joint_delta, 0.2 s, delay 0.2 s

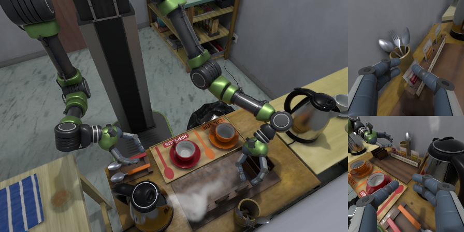R joints 1 -4 118 71 -100 41, 504 -36 199, 60 64 -47, 73 -68 0, 26, tips 0 -22 146, 12 21 146, -12 21 146. L joints 28 30 61 54 -107 -15, 699 317 130, 73 -56 -39, -68 -60 -42, 22, tips 0 20 145, 12 -19 146, -12 -18 146. Torso joints 576. Base. Camera 871 -9 865, -58 18 -80, 33 94 -3

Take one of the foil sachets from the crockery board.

R500500500500500500501t500500500i500500500m500500500 L499523453486493476501t500501500i500500500m500500500 B500500500
